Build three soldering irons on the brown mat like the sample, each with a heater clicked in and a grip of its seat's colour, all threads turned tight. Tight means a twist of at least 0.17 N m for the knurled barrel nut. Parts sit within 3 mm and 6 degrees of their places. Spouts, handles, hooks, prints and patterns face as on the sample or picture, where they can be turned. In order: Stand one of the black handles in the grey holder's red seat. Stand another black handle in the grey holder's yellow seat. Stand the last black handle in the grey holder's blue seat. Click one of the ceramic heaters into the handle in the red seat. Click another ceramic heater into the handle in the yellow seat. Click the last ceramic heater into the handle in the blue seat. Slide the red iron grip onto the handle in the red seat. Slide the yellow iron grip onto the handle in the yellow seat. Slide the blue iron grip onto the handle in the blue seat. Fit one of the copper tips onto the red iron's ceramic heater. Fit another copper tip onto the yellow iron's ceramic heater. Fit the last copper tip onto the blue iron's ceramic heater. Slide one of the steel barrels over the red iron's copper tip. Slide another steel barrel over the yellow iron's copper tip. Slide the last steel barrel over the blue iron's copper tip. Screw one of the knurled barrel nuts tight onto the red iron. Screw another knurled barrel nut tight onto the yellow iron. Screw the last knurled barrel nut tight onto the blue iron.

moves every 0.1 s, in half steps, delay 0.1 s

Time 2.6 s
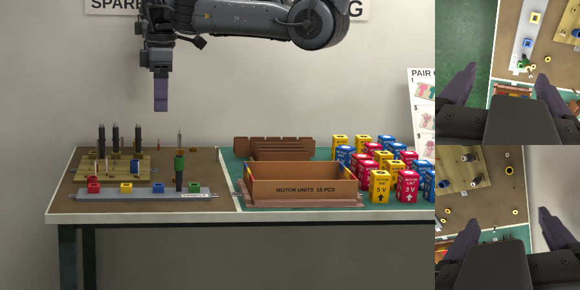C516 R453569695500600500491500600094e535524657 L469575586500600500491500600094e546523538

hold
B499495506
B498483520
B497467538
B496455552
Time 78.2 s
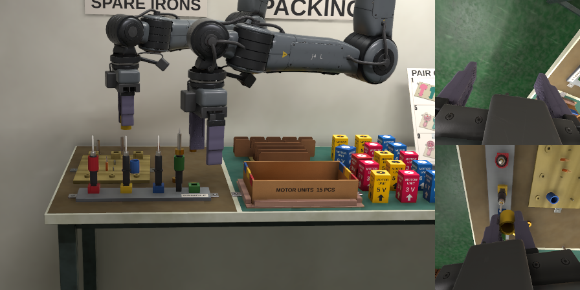C516 R447590605500600500469500595023e519539660 L495586527500600500468500595094e577542564

R501508490
R500506498
hold
hold
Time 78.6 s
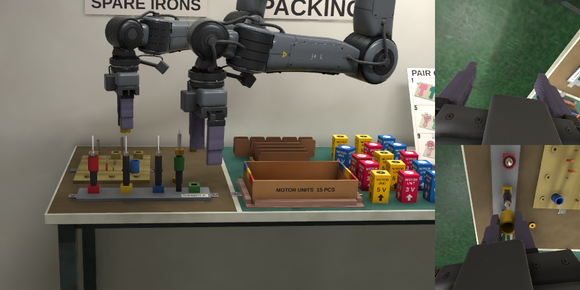C516 R447592602500600500469500595023e518538659 L495586527500600500468500595094e577542564

hold
R500514500
R502532500
R502550500
R500558502
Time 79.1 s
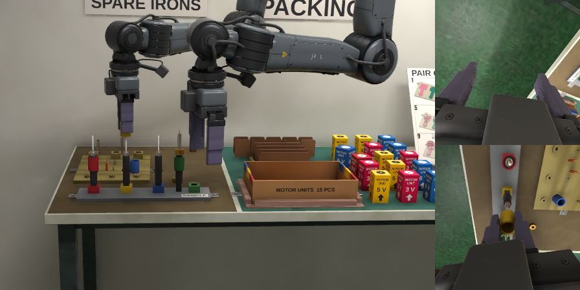C516 R447594602500600500469500595023e518539659 L495586527500600500468500595094e577542564

R500550500
R500536500
R500526500
R500524500
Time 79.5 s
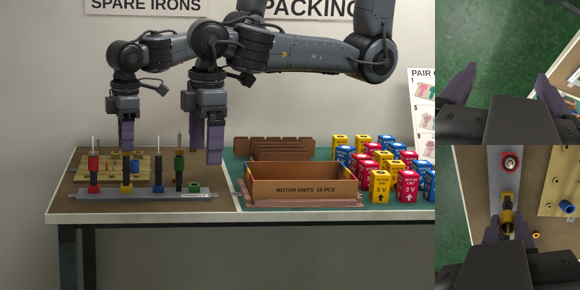C516 R448606602500600500469500595023e518538658 L495586527500600500468500595094e577542564

R500526500
R502530502
R502532502
R502530502
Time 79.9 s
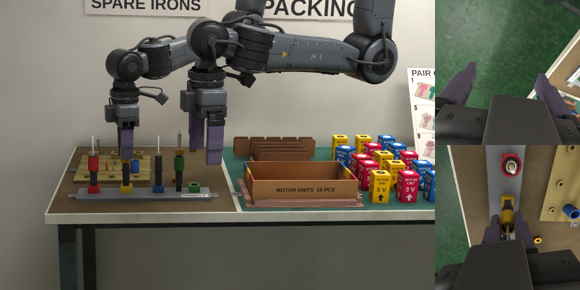C516 R447611601500600500469500595023e517538657 L495586527500600500468500595094e577542564

R502526502
R503522504
hold
R502510502
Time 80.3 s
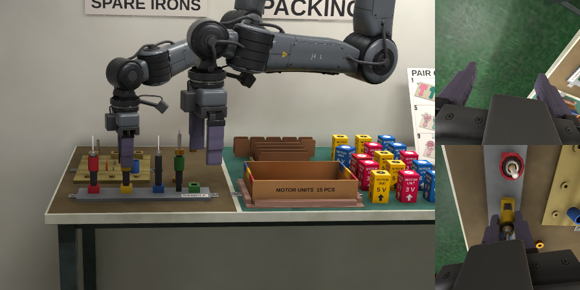C516 R447615601500600500469500595023e516538656 L495586527500600500468500595094e577542564

hold
hold
R502502502
R502494502
R502492502
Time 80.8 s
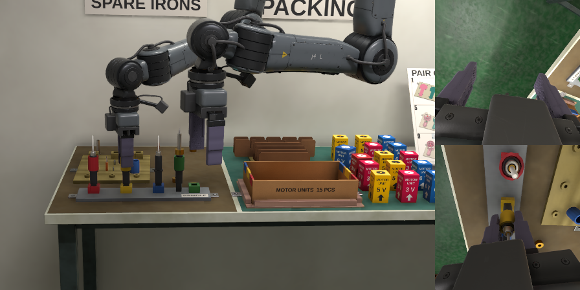C516 R447615601500600500469500595023e516538656 L495586527500600500468500595094e577542564

hold
hold
hold
R500504500
R500508500500500500516
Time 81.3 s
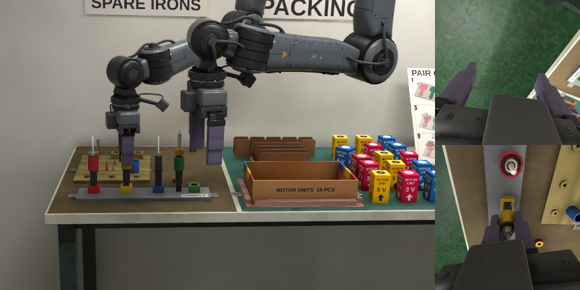C516 R448614602500600500469500595023e517538657 L495586527500600500468500595094e577542564

hold
hold
hold
hold
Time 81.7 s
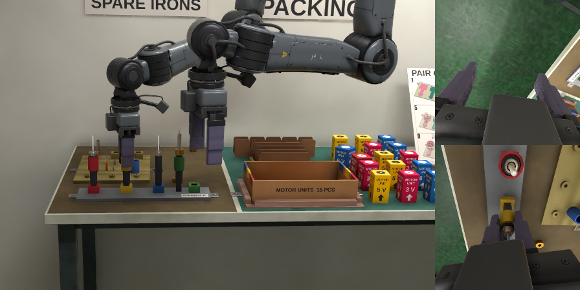C516 R448615602500600500469500595027e517538656 L495586527500600500468500595094e577542564

hold
R500498500
R500480500
R500456500
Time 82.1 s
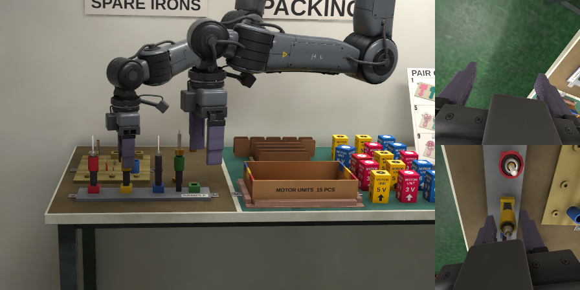C516 R448614602500600500469500595039e517538656 L495586527500600500468500595094e577542564

R500428500
R500412502500498500500
R500416512500486500500
R500436526500474500500
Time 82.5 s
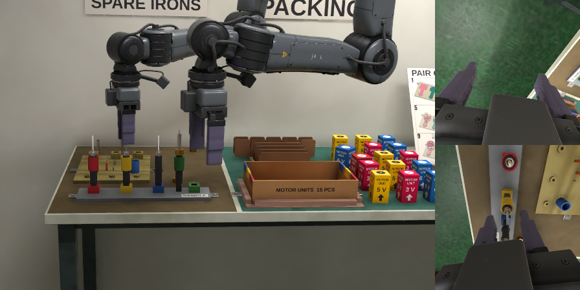C516 R448598602499600500467500594039e518539659 L495586527500600500468500595094e577542564

R500476544500468500500
R502514558502466498500
R502536560502466498500
R500542557500466500500
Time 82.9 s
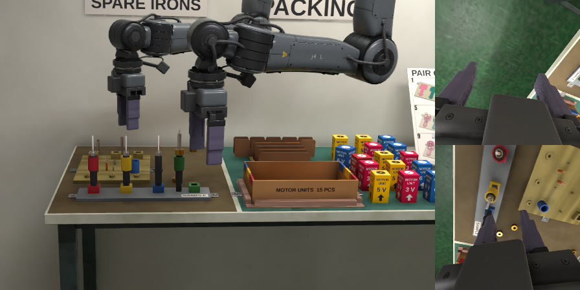C516 R448595612500600500445500583039e522540663 L496586527500600500468500595094e577542564

R501544554500466500500
R501546554500466500500
R499546555500464500500
R499546553500464500500
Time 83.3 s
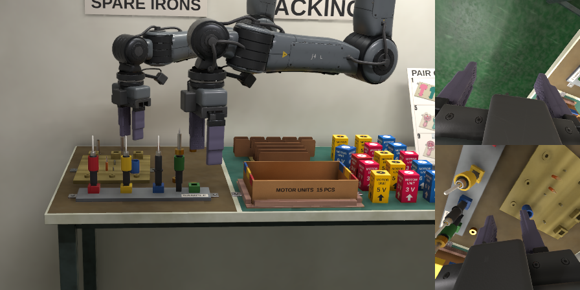C516 R448605624500600500425500566039e526541668 L495586527500600500468500595094e577542564

R501548552500466500500
R501548550500468500500
R499540540500472500500
R500534528500478500500
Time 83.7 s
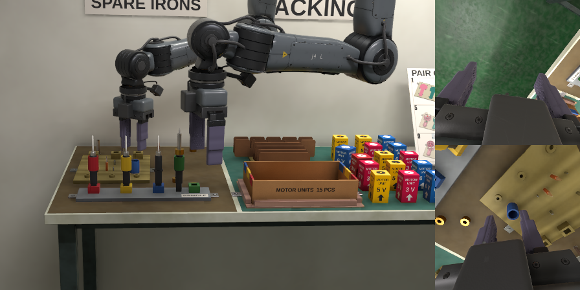C516 R448615636501600500410501544039e527541673 L496586527500600500468500595094e577542564

R500526516500484500500
R501518506500490502500
R500512500
R500508500500500500500
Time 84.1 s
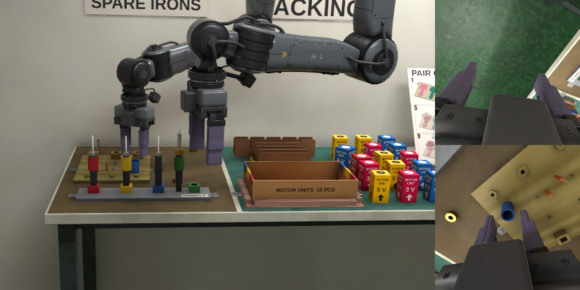C516 R448620639500600500406500534039e525541676 L495586527500600500468500595094e577542564

hold
hold
hold
R498512502
R498524502
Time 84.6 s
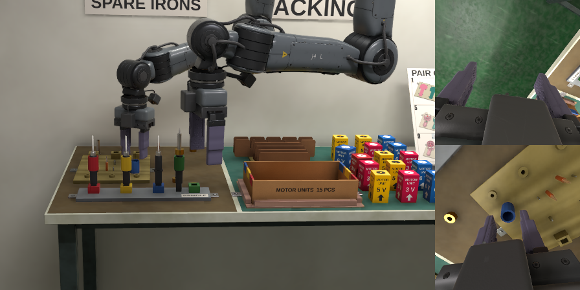C516 R448621639500600500406500535039e525541676 L495586527500600500468500595094e577542564

R498528502
R500528500
R500524500
R500516500
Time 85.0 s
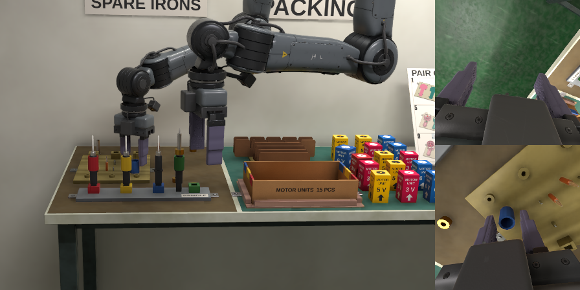C516 R448627639500600500406500535039e523541677 L495586527500600500468500595094e577542564

R500508500
hold
hold
R500498500500500500461
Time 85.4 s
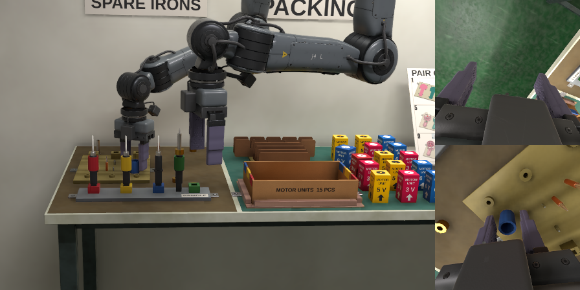C516 R448629639500600500406500535039e522540677 L496586527500600500468500595094e577542564

hold
R500500500
hold
hold
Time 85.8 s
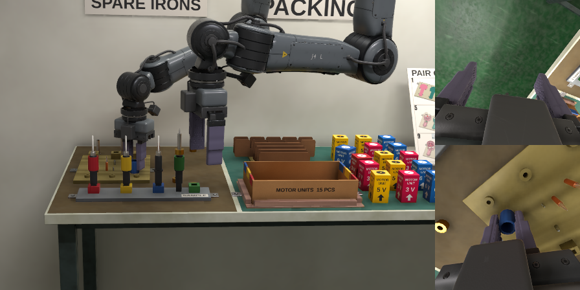C516 R448629639500600500406500535024e522541677 L495586527500600500468500595094e577542564

hold
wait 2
R500480500
R500456500500504500500
R503438496500516500500
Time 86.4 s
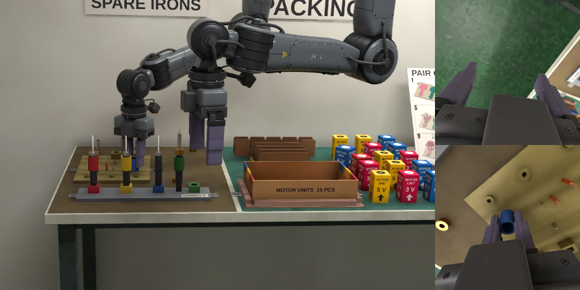C516 R448626639500600500406500535023e522541677 L495586527500600500468500595094e577542564

R507430489500528500500
R511430478500534500500
R516434470500534498500
R521440461500534498500
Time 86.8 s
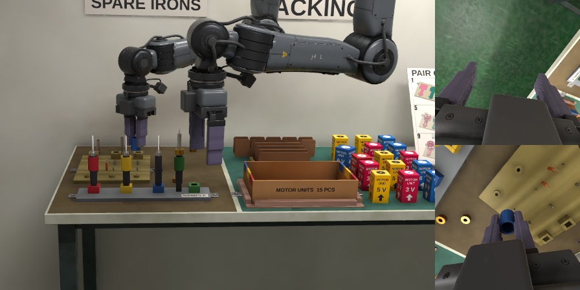C516 R449613637500600500414500551023e529542674 L495586527500600500468500595094e577542564

R526448454500534500500
R529456448500534500500
R531462443500534500500
R530466439500534500500
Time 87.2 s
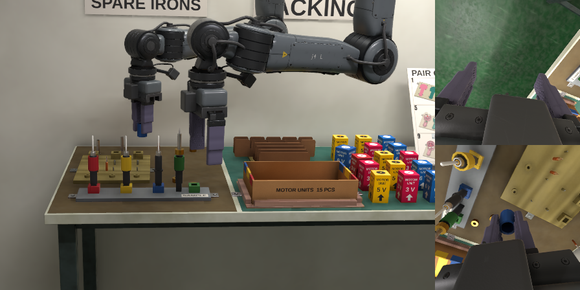C516 R455601627500600500430500572023e533542671 L496586527500600500468500595094e577542564

R532468439500532500500
R532470439500532498500
R532474441500532498500
R527480448500528500500
